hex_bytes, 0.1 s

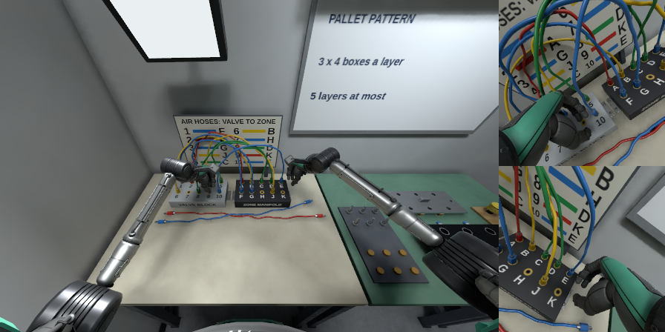R 179 501 490, -13 99 -1, -8 0 100, 18, tips 15 30 124, 24 64 125, 7 63 125, -10 40 66, -22 39 60. L -157 501 449, 13 99 -2, -8 -1 -100, 19, tips 15 -30 124, 24 -64 125, 6 -64 125, -10 -41 66, -21 -39 60. Base. Head 0 40. Camera 616, 0 65 76, 100 0 0

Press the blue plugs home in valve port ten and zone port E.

80270780A7F37D1803CEC8008008008008008008008008008008008008008008007FE89C8057F07CD7FCCEC8008008008008008008008008008008008007FA8007F0800800800800800
